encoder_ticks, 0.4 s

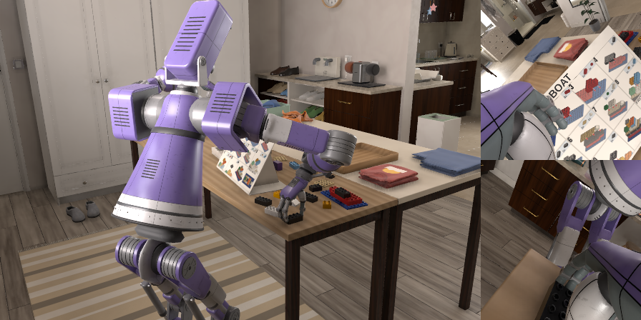R joints 72 69 -77 107 102 -85 -117, 285 -283 823, -1 -1 -100, -86 50 0, 58, tips 15 10 125, 24 83 125, 7 83 125, -10 41 63. L joints 115 45 -73 66 106 -77 -38, 611 223 1113, 0 0 -100, -51 86 0, 46, tips 15 -17 124, 23 -78 125, 6 -78 125, -10 -41 66. Torso joints 451. Base. Camera -1073 -834 1498, 83 47 -30, 48 -88 -3
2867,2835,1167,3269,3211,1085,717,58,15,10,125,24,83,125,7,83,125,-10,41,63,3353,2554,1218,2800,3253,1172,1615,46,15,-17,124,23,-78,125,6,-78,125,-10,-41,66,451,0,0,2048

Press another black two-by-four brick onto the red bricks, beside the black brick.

2901,2878,1212,3292,3278,1056,774,43,18,46,117,22,64,123,6,63,121,-10,41,59,3353,2554,1218,2800,3253,1172,1615,46,15,-16,124,23,-78,125,6,-78,125,-10,-41,66,451,0,0,2048
